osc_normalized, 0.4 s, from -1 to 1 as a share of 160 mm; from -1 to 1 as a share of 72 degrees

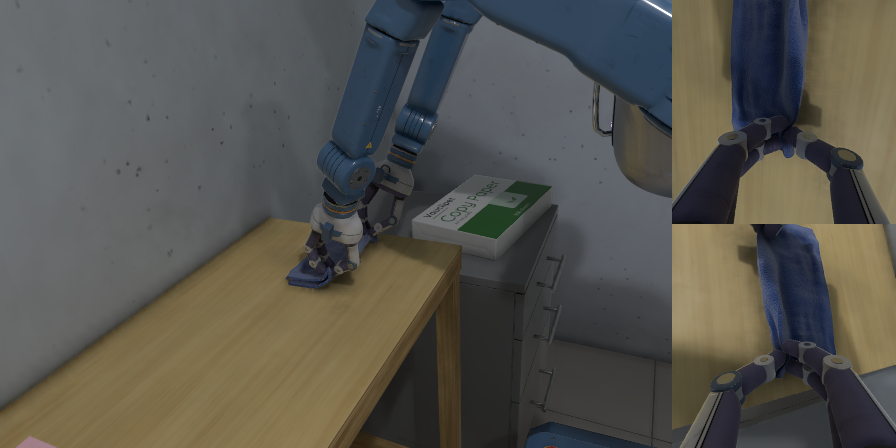R 609 -48 166, 33 39 -86, 94 -12 31, 0, tips 0 -7 145, 12 7 148, -12 8 144. L 614 120 167, 33 -17 -93, -94 1 -33, 0, tips 0 9 144, 12 -5 147, -12 -9 143. Camera 156 868 664, 46 -78 -42, -88 -46 -11

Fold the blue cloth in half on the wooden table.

[-0.084, -0.001, -0.078, 0.042, -0.048, 0.000, 1.00, 0.000, 0.000, 0.000, 0.000, 0.000, 0.000, 0.000, 0.000, 0.000, -0.088, 0.008, -0.074, 0.000, -0.045, 0.003, 1.00, 0.000, 0.000, 0.000, 0.000, 0.000, 0.000, 0.000, 0.000, 0.000]
